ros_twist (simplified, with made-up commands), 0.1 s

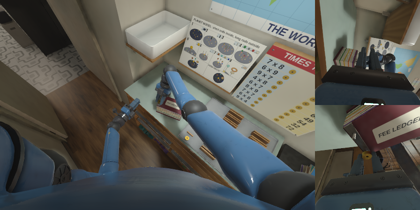R 578 33 125, -35 24 -91, -56 -83 0, 27. L 556 178 140, 87 -49 0, 0 1 100, 13. Base. Camera 98 6 857, 52 4 -85, 8 -100 0

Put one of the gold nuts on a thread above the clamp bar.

right_twist: {linear: {x: 0.000, y: 0.000, z: 0.000}, angular: {x: 0.00, y: 0.00, z: 0.00}}
right_gripper: {position: 0.000}
left_twist: {linear: {x: 0.000, y: 0.000, z: 0.000}, angular: {x: 0.00, y: 0.00, z: 0.00}}
left_gripper: {position: 0.013}
cmd_vel: {linear: {x: 0.000, y: 0.000}, angular: {z: 0.00}}
